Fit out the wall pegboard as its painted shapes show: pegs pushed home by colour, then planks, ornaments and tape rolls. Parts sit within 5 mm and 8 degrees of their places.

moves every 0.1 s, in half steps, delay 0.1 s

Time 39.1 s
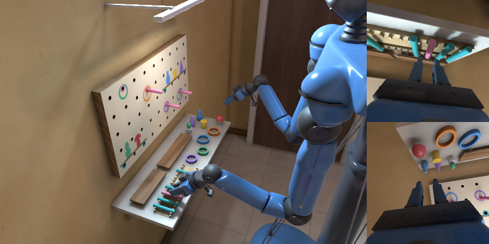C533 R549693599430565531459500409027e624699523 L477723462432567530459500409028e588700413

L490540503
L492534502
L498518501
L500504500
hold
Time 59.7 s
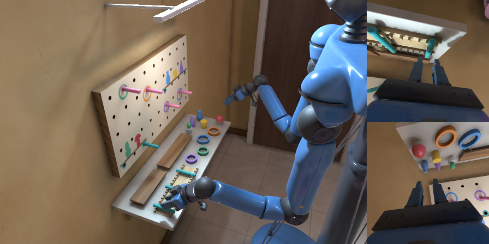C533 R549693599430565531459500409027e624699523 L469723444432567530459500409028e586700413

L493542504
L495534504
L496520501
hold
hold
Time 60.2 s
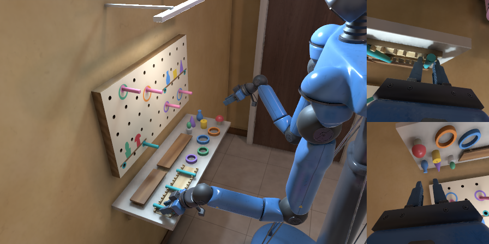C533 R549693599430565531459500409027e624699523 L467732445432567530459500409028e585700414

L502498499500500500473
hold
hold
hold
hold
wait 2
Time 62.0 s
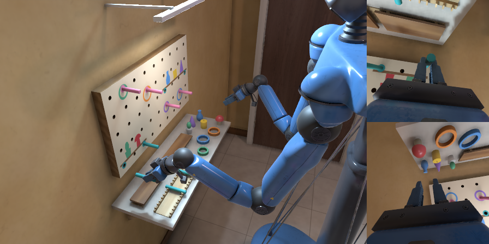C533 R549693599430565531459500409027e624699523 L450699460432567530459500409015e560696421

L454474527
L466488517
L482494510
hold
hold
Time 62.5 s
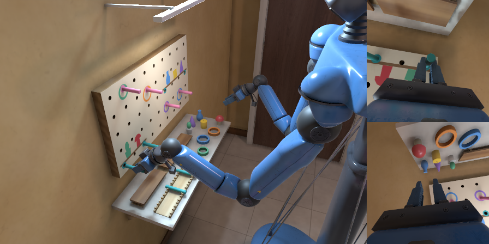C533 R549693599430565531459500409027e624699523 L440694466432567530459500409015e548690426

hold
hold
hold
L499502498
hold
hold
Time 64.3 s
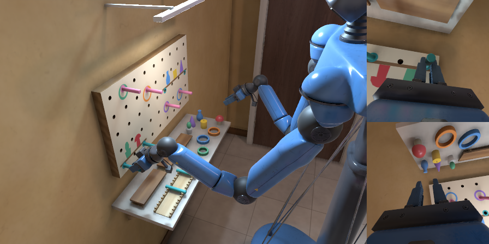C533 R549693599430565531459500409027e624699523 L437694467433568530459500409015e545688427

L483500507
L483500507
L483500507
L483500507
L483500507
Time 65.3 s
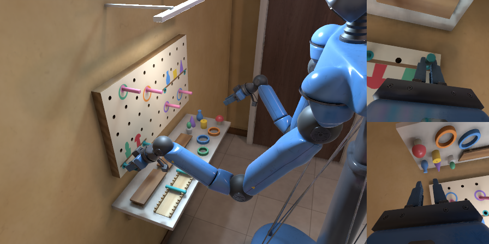C533 R549693599430565531459500409027e624699523 L433694469433567530459500409015e542687428

hold
hold
L500498500
L502498499501500502513
hold
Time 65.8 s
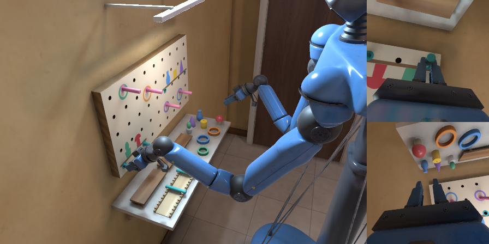C533 R549693599430565531459500409027e624699523 L433694469432567530459500409015e542687428

hold
hold
L502500499
hold
hold
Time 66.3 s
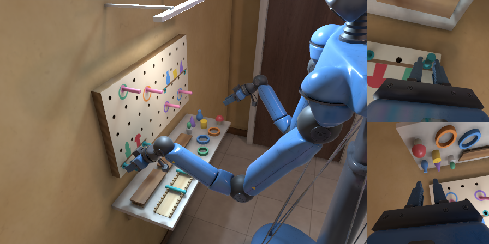C533 R549693599430565531459500409027e624699523 L433694469432567530459500409028e542687428

hold
L526500490
L552500477
L568502470
L578504469
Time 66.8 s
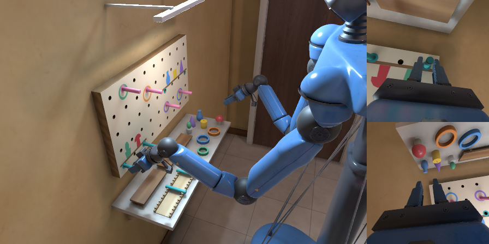C533 R549693599430565531459500409027e624699523 L439694467432567530459500409028e547690426

L585514477
L588526487
L587540502
L585550515
L579560525
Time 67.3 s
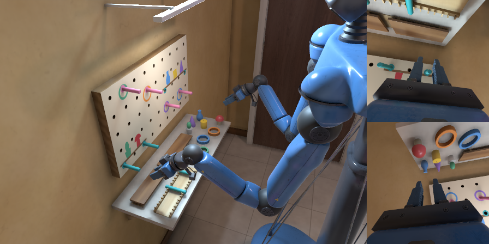C533 R549693599430565531459500409027e624699523 L462699462432567530459500409028e568698420

L572564529
L562566529501500497500
L548566525
L526556517
L507540510
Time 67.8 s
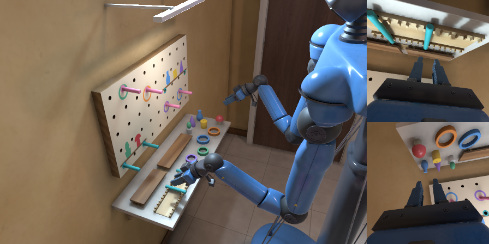C533 R549693599430565531459500409027e624699523 L480717469432567530459500409028e586700414

L500520506
L501506502
hold
hold
hold
hold
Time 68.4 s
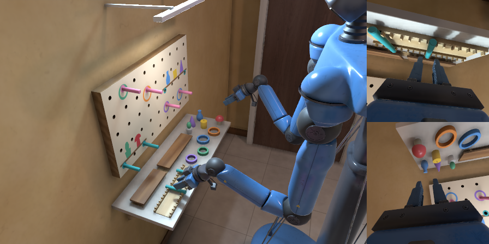C533 R549693599430565531459500409027e624699523 L481722470432567530459500409028e588700413

L494520502
L490540503
L490542503
L492534502
L496520501
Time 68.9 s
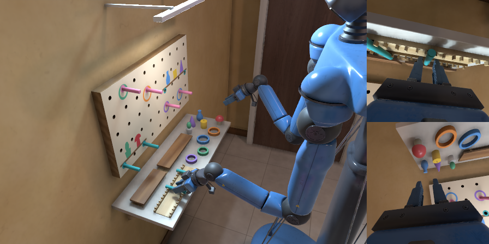C533 R549693599430565531459500409027e624699523 L479730471433567530459500409028e587700413

hold
hold
L502498499501500502473
hold
hold
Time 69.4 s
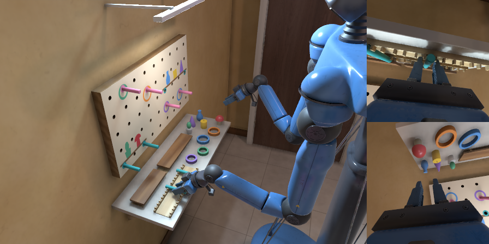C533 R549693599430565531459500409027e624699523 L479731471432567531459500409028e588700413

hold
hold
hold
hold
hold
L500474506
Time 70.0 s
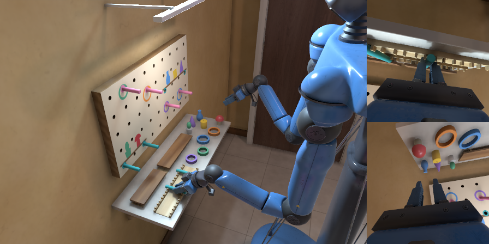C533 R549693599430565531459500409027e624699523 L479731471432567531459500409015e588700413

L502448512
L505432528
L506426546
L505426563
L507430573
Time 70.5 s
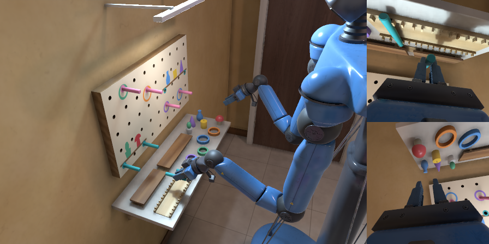C533 R549693599430565531459500409027e624699523 L480716479432566530459500409015e583700416

L508434579
L510434579
L510434579
L508434579
L509434581
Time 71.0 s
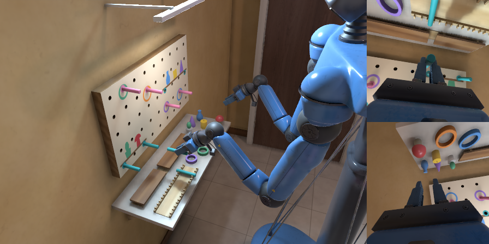C533 R549693599430565531459500409027e624699523 L482697501432567530459500409015e571697430

L509434581
L508434579
L510434579
L510434579
L508434579500502500500
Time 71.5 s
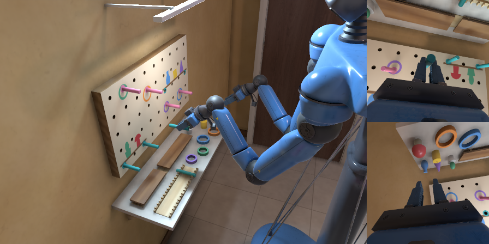C533 R549693599430565531459500409027e624699523 L485679523432567530459500409015e562689450

L508434579
L508434579
L508436577
L505440574
L494448567
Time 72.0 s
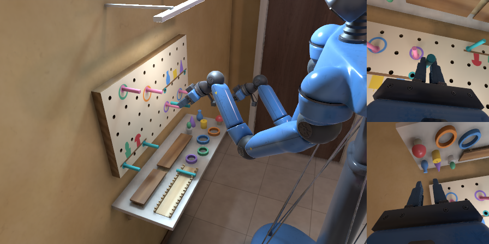C533 R549693599430565531459500409027e624699523 L487662545432567531459500409015e557674470

L483458558
L475474541
L474488525
L482496510
hold
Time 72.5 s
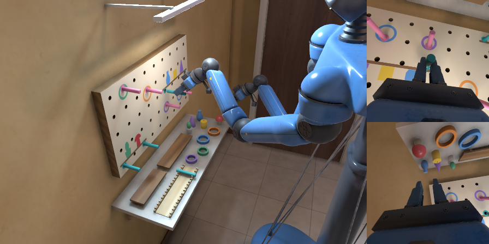C533 R549693599430565531459500409027e624699523 L482654557432567531459500409015e553660480

hold
L502500499
hold
hold
L498500501
L494500502
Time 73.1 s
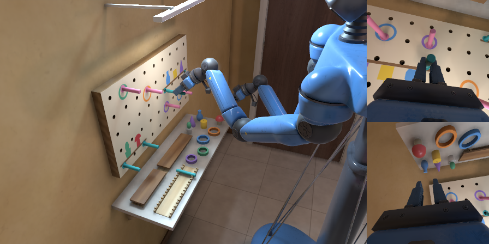C533 R549693599430565531459500409027e624699523 L481654557432567531459500409015e552660480

L490500503
L489500506
L489500506
L491498505
L489498504
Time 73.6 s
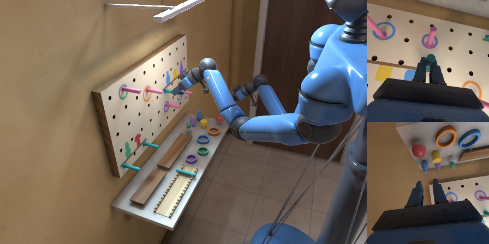C533 R549693599430565531459500409027e624699523 L479654558432567531459500409015e551658481

L487500506500500500500
L485502507
L483500507
L483500507
L482502508
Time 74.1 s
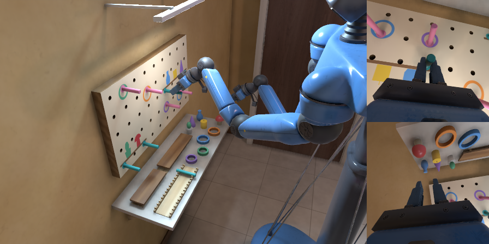C533 R549693599430565531459500409027e624699523 L477654559433567530459500409015e550656482

L482502508
L482502508
L482502508
L482500508
L482500508
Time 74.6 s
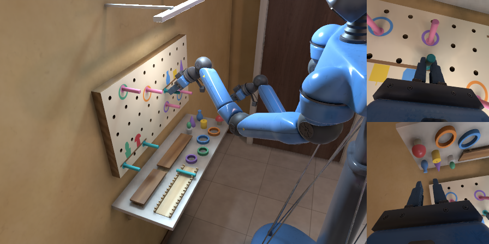C533 R549693599430565531459500409027e624699523 L475654560432567530459500409015e548654482

L482502508
L478502509
L495504504500500500500
L495502504
hold
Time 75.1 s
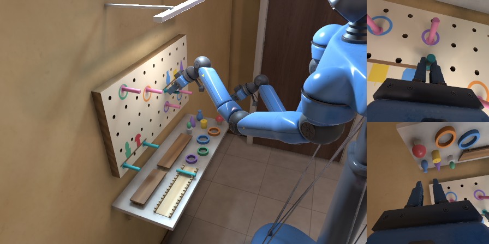C533 R550693599430564531459500409027e624699523 L474654560433568530459500409015e548653483

hold
hold
hold
L498502501503502501500
L502502499503500501513
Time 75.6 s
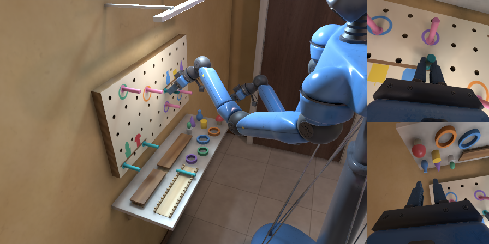C533 R549693599430565531459500409027e624699523 L474654560433568530459500409015e548653483

L504500499501500502500
hold
hold
hold
L499500498
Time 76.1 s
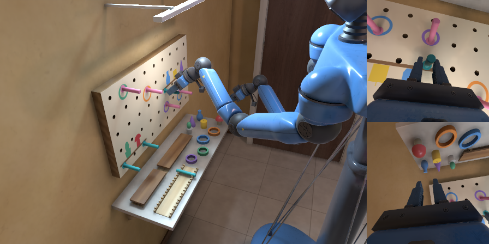C533 R549693599430565531459500409027e624699523 L474654560432567530459500409028e549654482

hold
hold
hold
hold
hold
R488504476 L524500490
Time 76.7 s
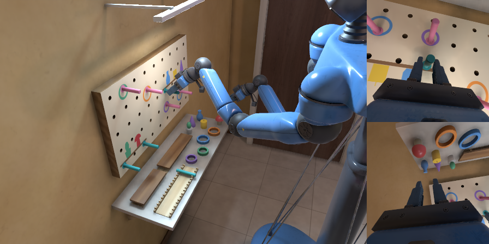C533 R549693599430565531459500409027e624699523 L474654560432567531459500409028e549655482

R474510452 L548500479
R465514429 L565500467
R459516417500500500500 L573498458
R454518410 L566498443
R452520408 L555500430
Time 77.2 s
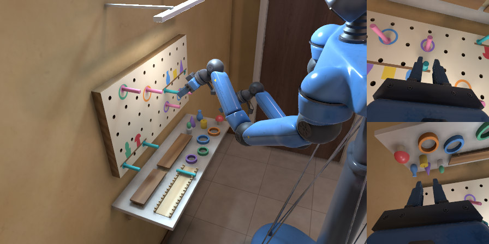C533 R540697582431565531459500409027e628700516 L489654552432566531459500409028e555664479

R452520408 L533504414
R453520410499498498500 L513504403
R453520410 L496504396
R450520409 L488504395
R452520408 L484508396
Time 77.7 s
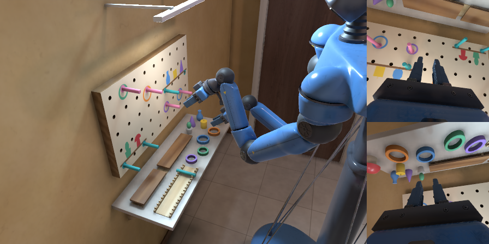C533 R527703558431566531459501409027e633700511 L495655527432566531459500409028e559677467

R453518410498500501500 L484510396
R453520412 L484512396
R453520410 L482514397501500502500
R454520410499498498500 L481518399
R453518410 L481520399
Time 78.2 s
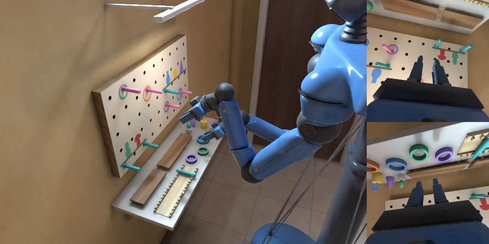C533 R514708533431566531459500409027e629700512 L490658499432566532458501409028e557687450

R453520410 L479524400
R453520410 L479526402
R453520410497500499500 L478528404
R454522414 L478532404
R457528423 L476536405501498502500
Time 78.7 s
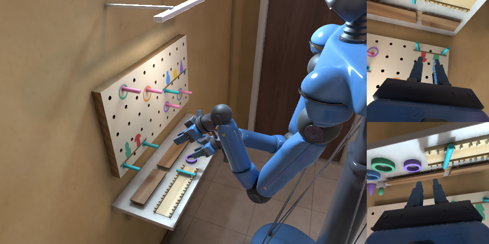C533 R500714508432567531459500409027e616699508 L484665472432566532458501409028e560694432

R462534439 L475538407
R471534463 L475540409
R484530484 L473542410
R492518496 L472544412
L472546412
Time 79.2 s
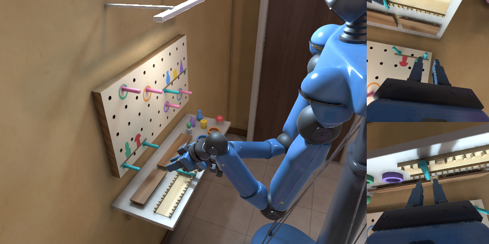C533 R492723496432567531459500409027e607697504 L477676446431565532459501409028e568698418

L472548412
L471550415499500503500
L473548421
L478540429
L484528449500498500500
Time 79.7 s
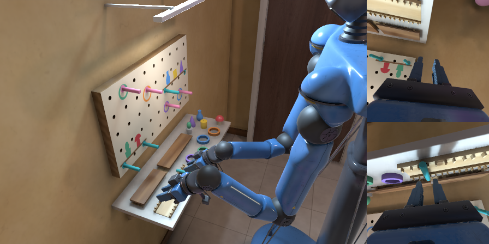C533 R492723496432567530459500409027e607697504 L469690423430564532458500409028e574699412

L489518466
L495510483
hold
hold
hold
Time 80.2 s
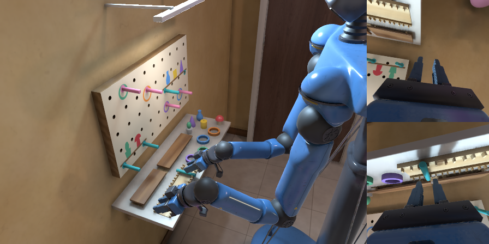C533 R492723496432567530459500409027e607697504 L467693417430564531459500409028e574699411

hold
R497518503
R493538504
R491542505
R493532504
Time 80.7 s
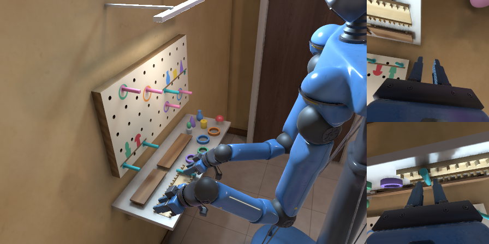C533 R491728497432567530459500409027e607697504 L467693417430564531459500409028e574699411

R496518501
hold
L500498500
R503500501500500500473
R501500502
L500500500
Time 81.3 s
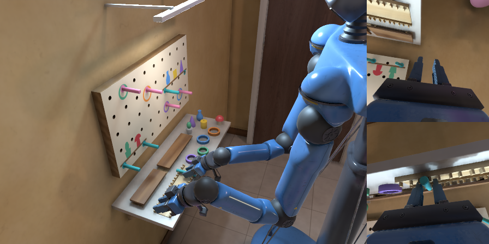C533 R491732497432567530459500409027e606696504 L467693417430564531459500409028e574699411

hold
hold
hold
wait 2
R500472500
R501444504
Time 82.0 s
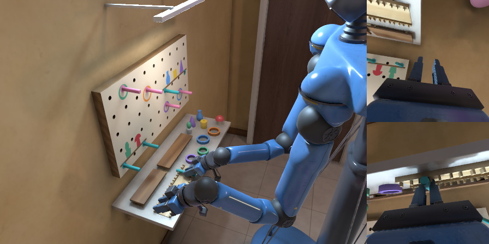C533 R491731498432567530459500409014e606696504 L467693417430564531459500409028e574699411

R503426516
R505418530
R509422549
R514430569
R516440583
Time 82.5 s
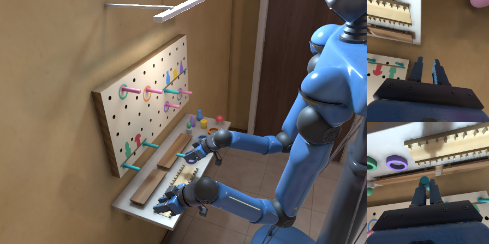C533 R492711506432567530459500409014e606696505 L467693417430564531459500409028e574699411

R518446591
R519448593
R519450593
R517450593
R517450593
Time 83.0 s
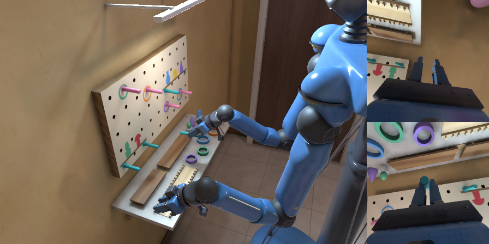C533 R497696531432567530459500409014e606697511 L467693417430564531459500409028e574699411

R517448593
R519450593
R519450593
R519450593
R519450593
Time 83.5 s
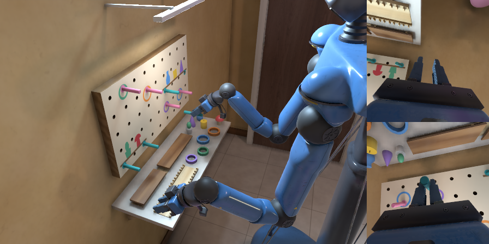C533 R502682557432567530459500409014e601695520 L467693417430564531459500409028e574699411

R519450593
R517450593
R517450593
R519450593
R519448593
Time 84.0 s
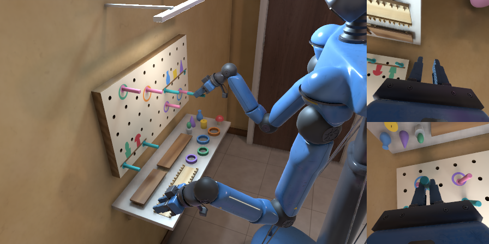C533 R507668582432567530459500409014e593689534 L467693417430564531459500409028e574699411

R516450589
R513454586
R502460579
R490466568
R478478549
